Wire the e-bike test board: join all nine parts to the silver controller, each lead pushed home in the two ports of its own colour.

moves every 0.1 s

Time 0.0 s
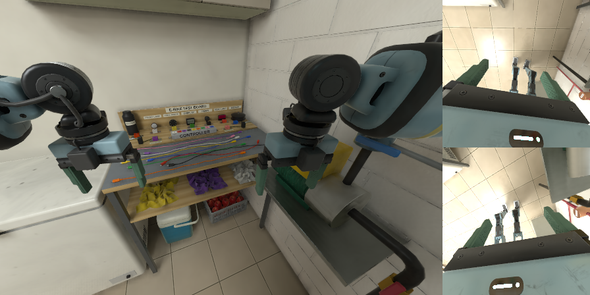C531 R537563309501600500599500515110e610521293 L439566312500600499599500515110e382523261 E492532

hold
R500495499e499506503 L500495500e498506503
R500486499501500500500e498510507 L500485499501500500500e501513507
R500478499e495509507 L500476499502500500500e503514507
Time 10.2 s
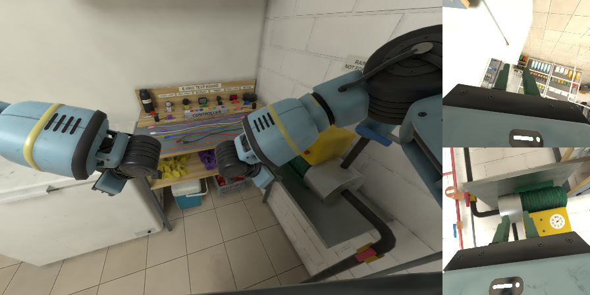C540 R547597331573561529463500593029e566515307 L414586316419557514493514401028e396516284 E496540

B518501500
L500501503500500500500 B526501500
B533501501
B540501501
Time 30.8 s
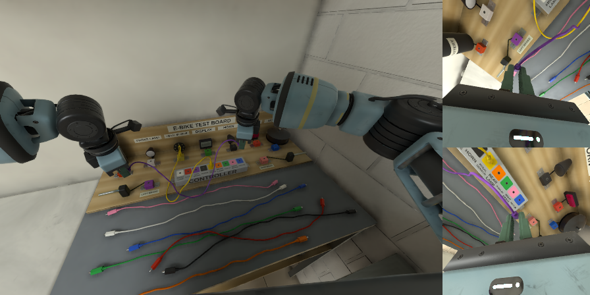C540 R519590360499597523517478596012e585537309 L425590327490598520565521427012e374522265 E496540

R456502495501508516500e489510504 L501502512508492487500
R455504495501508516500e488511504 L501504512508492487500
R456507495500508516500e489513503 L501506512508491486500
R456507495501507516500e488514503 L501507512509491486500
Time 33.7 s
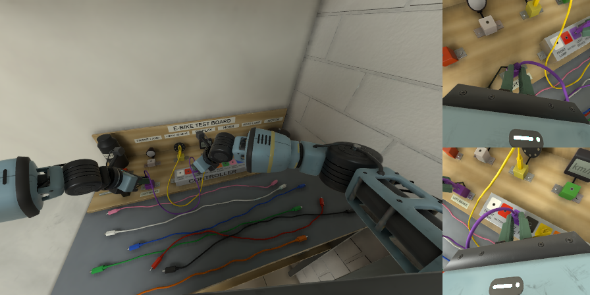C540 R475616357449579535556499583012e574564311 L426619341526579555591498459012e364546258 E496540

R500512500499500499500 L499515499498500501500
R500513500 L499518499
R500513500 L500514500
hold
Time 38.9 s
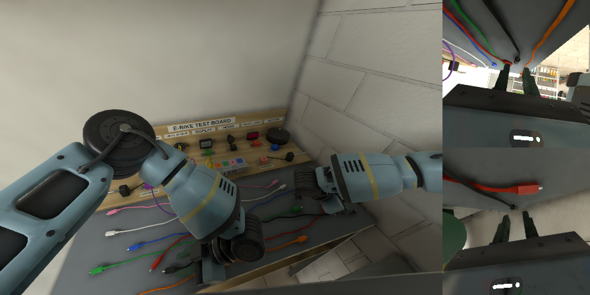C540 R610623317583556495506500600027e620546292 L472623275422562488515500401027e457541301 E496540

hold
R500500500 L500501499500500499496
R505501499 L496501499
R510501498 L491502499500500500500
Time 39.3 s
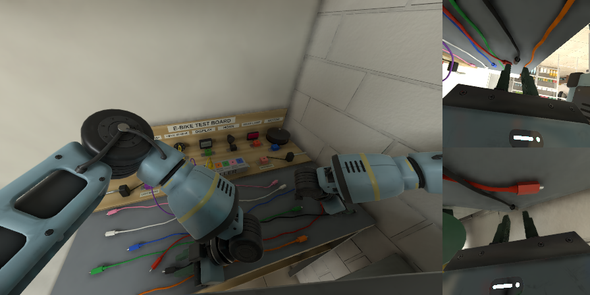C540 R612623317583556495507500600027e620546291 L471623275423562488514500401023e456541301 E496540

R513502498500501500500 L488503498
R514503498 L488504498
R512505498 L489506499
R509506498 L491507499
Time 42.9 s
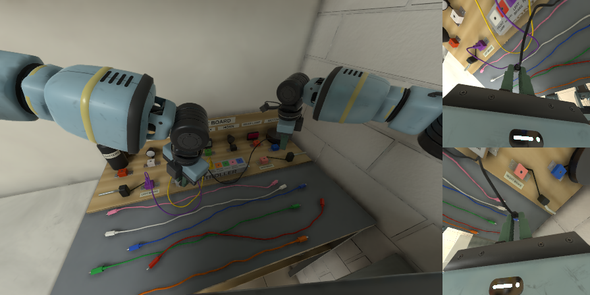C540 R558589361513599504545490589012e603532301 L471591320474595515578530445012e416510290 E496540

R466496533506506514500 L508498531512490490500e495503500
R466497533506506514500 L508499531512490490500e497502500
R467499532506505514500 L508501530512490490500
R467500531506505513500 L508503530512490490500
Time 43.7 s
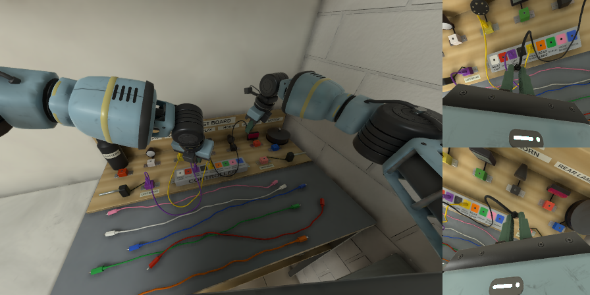C540 R529591388474594522562499579012e583541310 L478594347493590544597516482012e415517293 E496540

R471516527506505514500 L508515526512490490500e505512506
R474522525506505513500 L507520524511491490500e506515507
R480530519505505511500 L505525518510492492500
R488537512504504508500 L502528512508493494500
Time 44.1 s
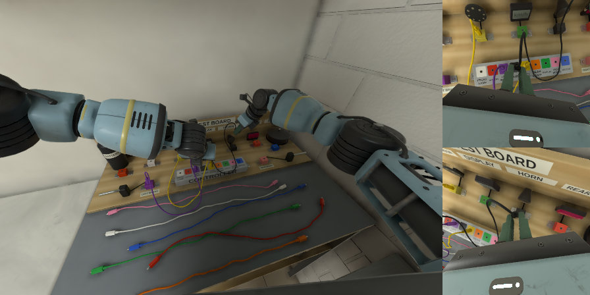C540 R519602398460586531567505574012e575550312 L480604356497582557600505497012e418524296 E496540

R494536507503502506500e499521499 L501526507505495495500
R497531503502501505500 L500523504504497496500
R498525501502501503500 L499519502503498498500
R499518501501501502500 L500514502502498498500e503508502
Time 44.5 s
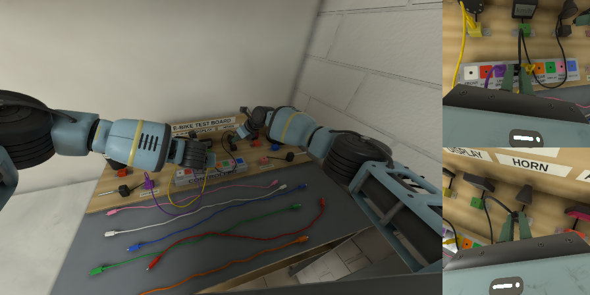C540 R517614399455582535568507573012e574559311 L480613358498579562600500502012e418532298 E496540

R500509500500501502500 L500507501
R500503500
hold
hold
hold
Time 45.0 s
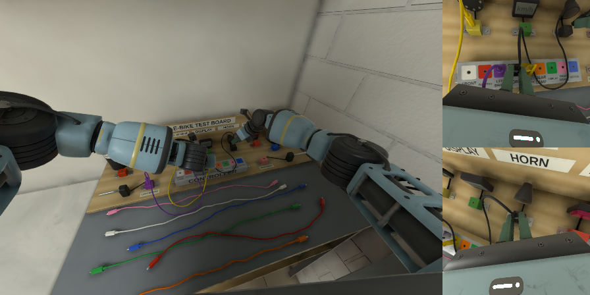C540 R517616399454582535569508572012e574560311 L480614358499579562600500502012e418533299 E496540

R501501499
R501502498 L499500501
hold
R500502499 L499501501
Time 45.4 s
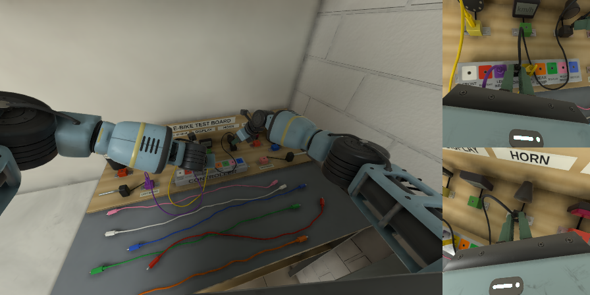C540 R517617399454582535569508572012e575561311 L480614358499579562600500502012e418533299 E496540

R500504500 L500503500
R500505500 L500505500
R500505500 L500506500
R500507500500500499500 L500507500
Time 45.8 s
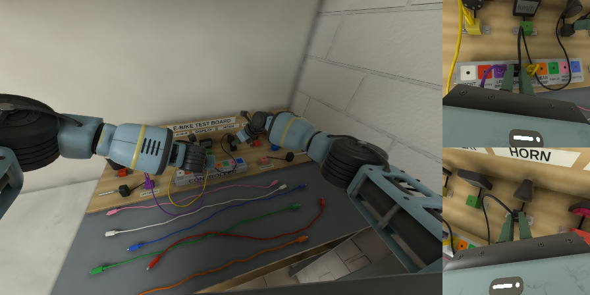C540 R517618399454582535569508572012e574562311 L480616358499579562600500502012e418534299 E496540

R501510499 L500509499499500500500
R501512499499500499500 L500512499
R501514500 L500514499
R501514500 L500514499
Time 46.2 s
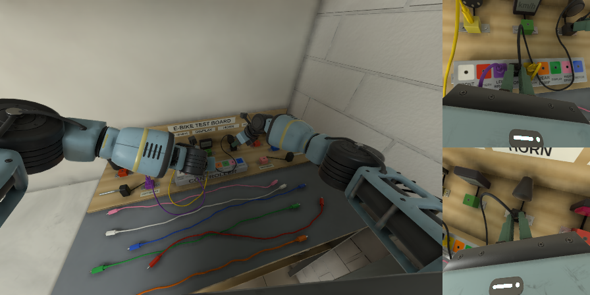C540 R518620400454582536569507572012e573563311 L480618359499578563600500503012e419536300 E496540

R501513499
hold
hold
R500508500 L500508500
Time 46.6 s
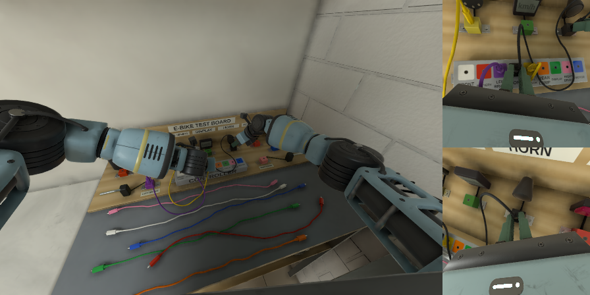C540 R518620400454581536569507572012e574564312 L480618360498577564600500503012e419537301 E496540

R500503500498499499500 L500504500497500500500
R500501500 L500501500
R500499500 L500500500
L500499500
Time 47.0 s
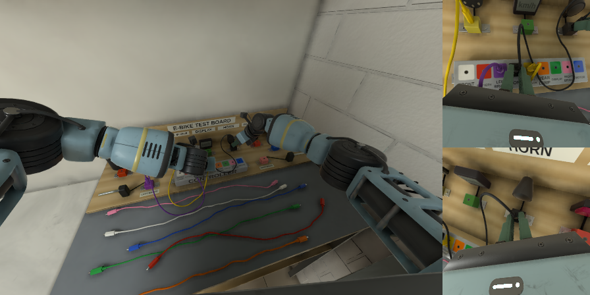C540 R518620399454582535568507572012e574563311 L480617358498578562600500503012e418536299 E496540

hold
hold
hold
R500500500500501500510 L500500500500500500510
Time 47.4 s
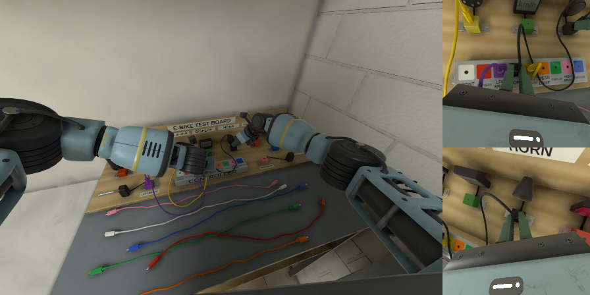C540 R518620398455582534568507573012e574563310 L480618358498579562600500503012e418536299 E496540

R500500500501501500509 L500501500500500500509
hold
R501502499 L500501499
R500491499499499499500 L501491499499501501500e501490499
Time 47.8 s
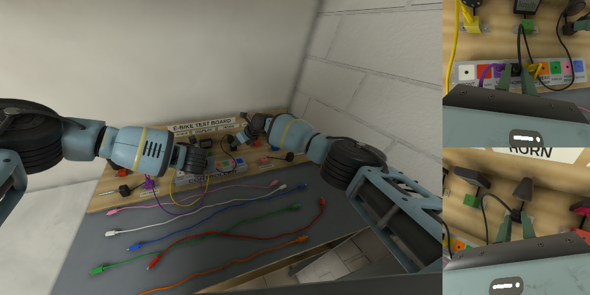C540 R518620399455582535569507572021e574563311 L480617358498579562600500503021e418536299 E496540

R500478497499497497500 L502479498498502502500e501481497
R500465495500496495500 L503468496496503503500e501475495
R502459493500495494500 L503462494494504503500e499473493
R504459486499493491500 L499463489492505505500e496474491
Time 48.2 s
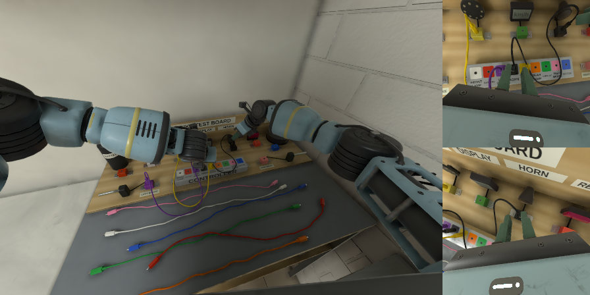C540 R518605397459585533565502576021e577554311 L481604357498582557600504498021e418525297 E496540

R507462479499492487500 L493469485489506507500e494478491
R511471473500490485500 L488478482488508507500e491482491
R514483468499489485503e520476495 L484489479487508508500
R515489466499490485500e520478493 L482495477487508508500
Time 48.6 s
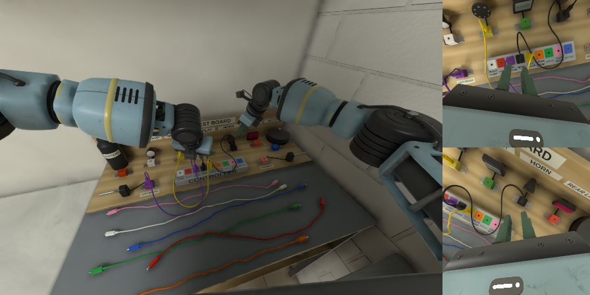C540 R522592386473592528553490584024e584542310 L476594349494590542598513486021e415517293 E496540

R515493465499490485500e518482493 L480499477487508508503
R515499467499489485500e515486493 L478503478487508508500
R515501469499489485500 L477505480487508508500
R514502472499490485500 L477506482487508508500
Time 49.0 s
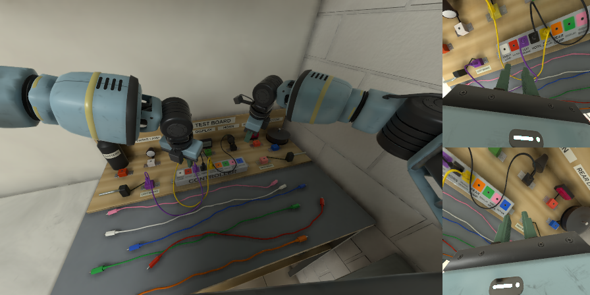C540 R529590372490596525536480591024e591535307 L467594339488596525594520471024e409516291 E496540

R513505474499490485500 L475508483487508509500
R511507477499489485500 L474507486488508509500
R511507479499489485500 L473507487488508508500
R511509481499490485500 L473508488487508508500
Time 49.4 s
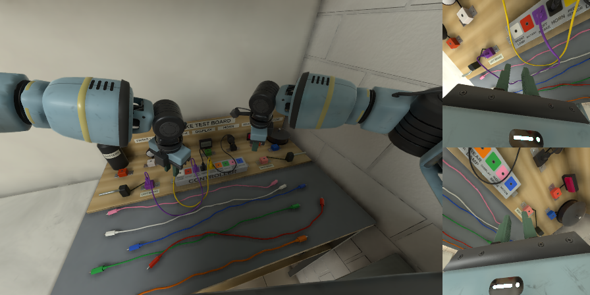C540 R534592362506597524518476595024e593532306 L457597333479597510587523457024e405518290 E496540

R511510483499490485500 L472509489487508508500e496504500
R510511484499490485500e494494501 L472509490487508508500e497503500
R509511485499490485500 L471509491488508508500
R509512487499489485500 L470510491488508509500
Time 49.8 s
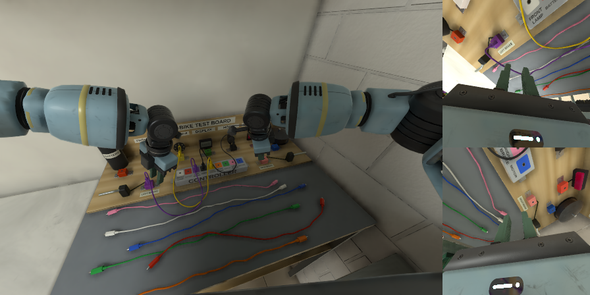C540 R538596354524594525497475597024e591530306 L445600328468595494578523442024e403520289 E496540

R509514488499489485503 L470511492487508509503
R509514488500490485500 L470510493487508508500
R509514489500490485500 L471511493488508508500
R510515489499490485500 L470512492488508508500e501507503
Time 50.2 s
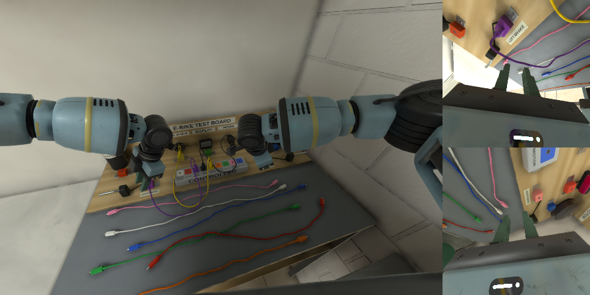C540 R543603349542585531473479594027e588530307 L430606324454586480566518427027e402524290 E496540

R509515489499490485500 L470512492487508508500e502506503
R510516490500489485500 L471512493487508508500
R510517491500490486500 L473514493488508508500
R509518491499491487500 L475515494489507508500
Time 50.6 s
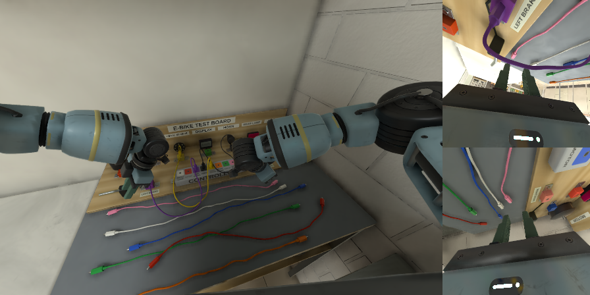C540 R547610344555574538455488588027e583532309 L417611320441575470555510417027e402528292 E496540

R509518493499491488500e486506504 L478516494490507507500
R509520496500493489500 L484518495491506506500
R507520499500494491500 L488520497493505505500
R506519501500495493500 L492519498494504504500
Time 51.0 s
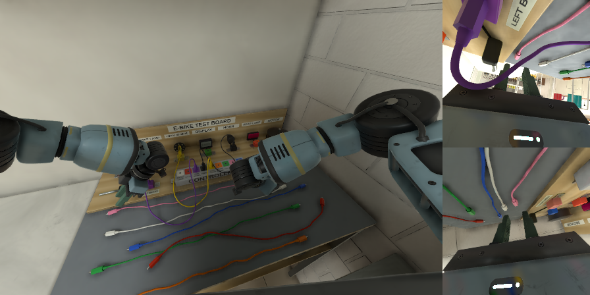C540 R551618342562565545444497583027e578536311 L410619318432565466547502412027e404535294 E496540

R505515501500496495500 L495515499496503503500
R503509500 L498509499
L499503499499500500500
hold
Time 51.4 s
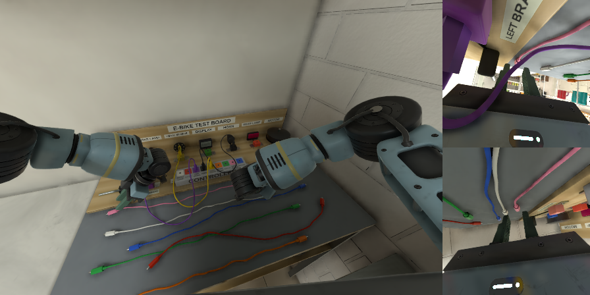C540 R552622343563562547441499581027e576539311 L408623318430562465544500410027e405538295 E496540

R500501500
hold
hold
hold
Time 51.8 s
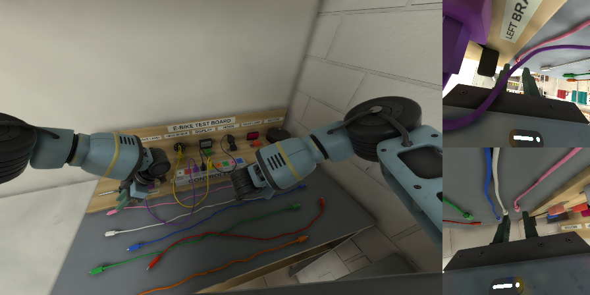C540 R552623343563562547441499581027e576539311 L408623318430562465544500410027e405538295 E496540

R505501504500500499496 L494501496500500501492
R509502509 L489502493
R511504511 L487504492
R511505510e509506499 L488505492e485507494
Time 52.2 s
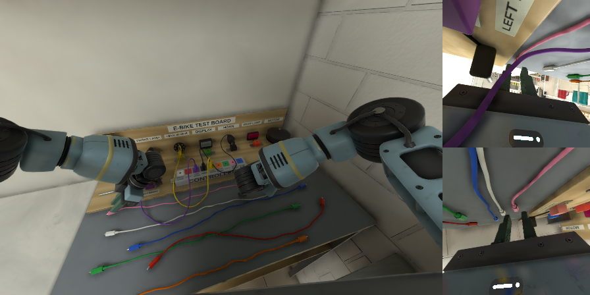C540 R556624346564561547441500581023e578540311 L404624315429562465544500410019e402538294 E496540

R508508507e509512499 L491508494e487512495
R504510503e506514500 L495510497e493513497
R502509502e501510500 L498509500e498510500
R501508501e499507501 L500508499
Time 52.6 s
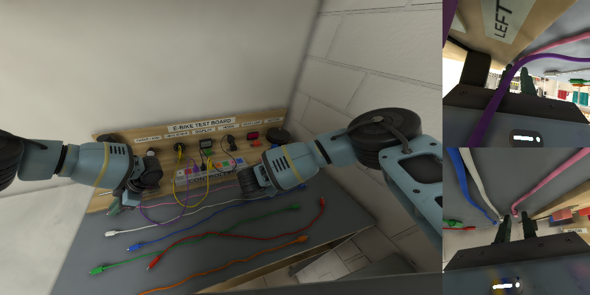C540 R558627348564561547441500581023e581544311 L402627313429561465544500410019e398543292 E496540

R500504500500500500500 L500504500
hold
R499500500500500500477 L500500501500500501481
hold
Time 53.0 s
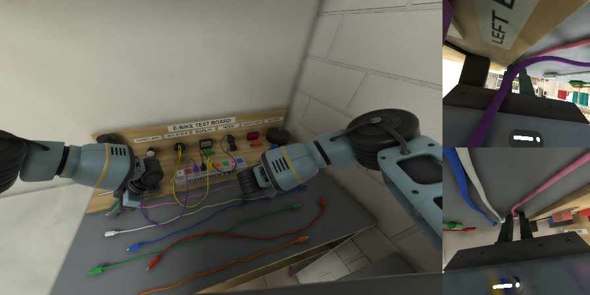C540 R558628348564561547441500581013e581545311 L402628313429561465544500410013e399544292 E496540

L500500500500500500500
hold
hold
hold
R499489500499502503500 L500489501503499497500
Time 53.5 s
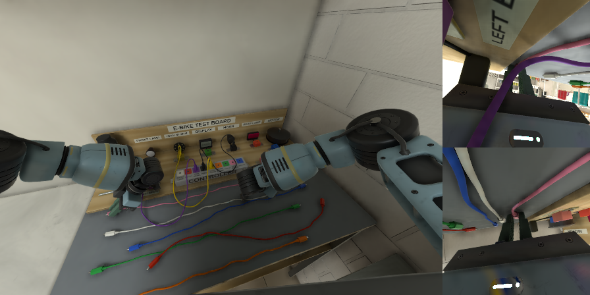C540 R558628347564561547441500581012e580545311 L402628313429561465544500410012e399544292 E496540

R498477500498503508500 L502476501506497494500
R498465501497504512500 L505465502508496492500
R498462501496505514500 L509462504509495491500
R498462505496506515500 L518462510511494489500e488474486
